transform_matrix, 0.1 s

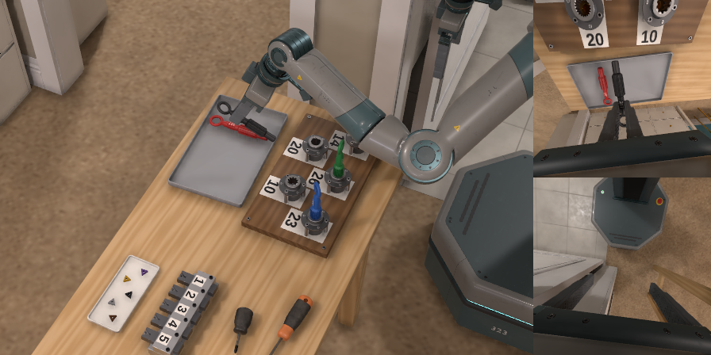R 362 1 781, 0 0 -100, 0 100 0, 128. L 699 506 903, 45 5 -89, -9 100 1, 12. Camera 78 1678 2353, 26 -56 -78, -90 -43 0
right matrix: -1.000 0.001 -0.003 0.362 0.001 1.000 -0.001 0.001 0.003 -0.001 -1.000 0.781; gripper: 0.128
left matrix: -0.890 -0.092 0.446 0.699 -0.076 0.996 0.054 0.506 -0.449 0.014 -0.893 0.903; gripper: 0.012

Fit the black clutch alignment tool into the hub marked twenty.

right matrix: -1.000 0.001 -0.001 0.362 0.001 1.000 -0.001 0.001 0.001 -0.001 -1.000 0.781
left matrix: -0.774 -0.093 0.627 0.666 -0.070 0.996 0.061 0.496 -0.630 0.003 -0.777 0.936; gripper: 0.000
